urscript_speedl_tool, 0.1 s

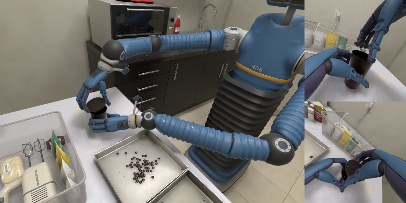R -184 432 564, 9 99 -8, -79 3 -62, 80, tips 15 2 145, 23 96 142, 6 98 142, -11 95 137. L -190 512 571, -75 37 55, 63 16 76, 70, tips 16 1 145, 23 -86 143, 6 -83 143, -11 -81 138. Camera 570, 6 57 82, 100 -10 0

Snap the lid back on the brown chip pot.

speedl(in_tool([-0.004, 0.000, 0.043, 0.00, 0.00, 0.00]), a=5) # right
rq_move(113) # right
set_thumb([0.000, 0.000, 0.000]) # right
set_index([0.000, 0.000, 0.000]) # right
set_middle([0.000, 0.000, 0.000]) # right
set_ring([0.000, 0.000, 0.000]) # right
speedl(in_tool([0.000, 0.000, 0.000, 0.00, 0.00, 0.00]), a=5) # left
rq_move(134) # left
set_thumb([-0.014, -0.003, -0.003]) # left
set_index([0.000, 0.000, 0.000]) # left
set_middle([0.000, 0.000, 0.000]) # left
set_ring([0.000, 0.000, 0.000]) # left
